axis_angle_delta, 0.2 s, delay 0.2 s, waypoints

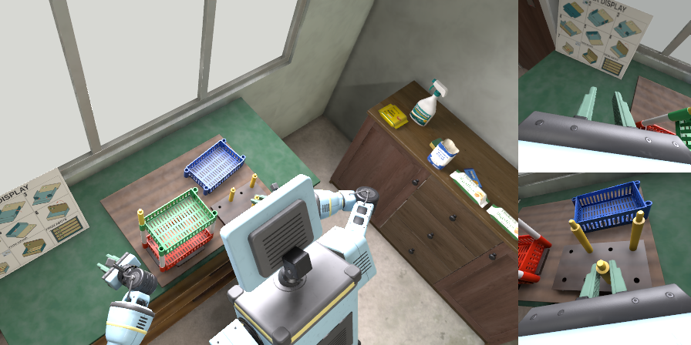R 486 -253 906, 76 14 -64, 18 -98 0, 18. L 554 387 1054, 79 20 -57, 25 -97 -1, 30. Base. Camera -17 516 2545, 31 -44 -84, -64 -75 16

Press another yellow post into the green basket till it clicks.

right position: 0.0 0.0 0.0; gripper: 0.1
left position: 0.0 0.0 0.0; rotation: -0.81 -0.01 -0.58 0.2
base: 0.0 0.0 0.0
